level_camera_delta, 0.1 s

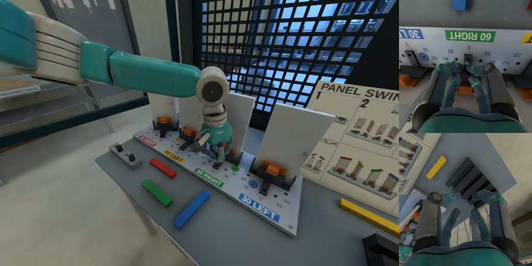R 411 158 17, 0 100 0, -60 0 -80, 36, tips 0 -24 123, 25 0 123, 0 25 123, -25 0 123. L 57 300 291, 14 99 1, -97 14 -17, 11, tips 0 12 122, 12 0 122, 0 -12 122, -12 0 122. Base. Head 25 37. Camera 375, 0 60 80, 100 0 0

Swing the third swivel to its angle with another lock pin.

R500500500500500500501t500500499i500500501r499500500 L499504501500500500490t500473479i462500465m500537465r537500465 B500500500
